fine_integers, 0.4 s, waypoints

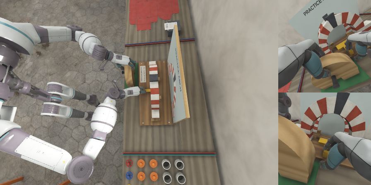R 634 56 52, 22 33 -92, 98 -8 20, 48, tips 21 24 153, 30 92 154, 6 93 154. L 576 201 166, 19 1 -98, -98 0 -19, 48, tips 22 -16 153, 30 -85 155, 6 -86 154. Base. Camera 745 -274 1024, -10 30 -95, 99 -2 -11
63353,5622,5209,-21571,-20706,-6050,4830,2122,2382,15286,2971,9242,15427,567,9261,15409,57634,20131,16601,-21141,21146,-1909,4849,2185,-1635,15331,2955,-8483,15472,603,-8563,15428,0,0,0

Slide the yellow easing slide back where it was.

62563,5703,5010,-21517,-20677,-5963,4566,2137,2325,15337,2971,8942,15427,563,8947,15507,57609,20125,16796,-21147,21148,-1889,3350,2578,-6007,14234,2911,-5890,14646,650,-7298,14999,17,2,2
